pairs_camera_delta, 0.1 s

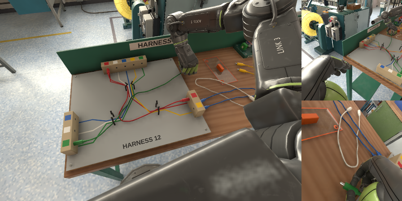R 166 -132 651, -4 57 82, 63 65 -42, 0, tips 18 35 106, 19 56 108, 6 44 69, -10 40 61, -21 39 56. L -564 45 243, 60 53 60, -29 84 -46, 96, tips 15 12 123, 21 -106 124, 4 -106 125, -13 -107 122, -28 -104 102. Base. Head -23 57. Camera 487, 0 -55 -84

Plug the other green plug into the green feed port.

R: position x=-6 y=-13 z=-22 rotation rx=+1.3 ry=-4.1 rz=-8.7 thumb thumb_x=+2 thumb_y=+22 thumb_z=-15 index index_x=+5 index_y=-22 index_z=-17 middle middle_x=+0 middle_y=+0 middle_z=-3 ring ring_x=+0 ring_y=+0 ring_z=-2 little little_x=+0 little_y=+0 little_z=-2 | L: position x=+0 y=+0 z=+0 | base forward=+0 left=+0 turn_left=+0.0 | head pan=+0.1 tilt=+0.0
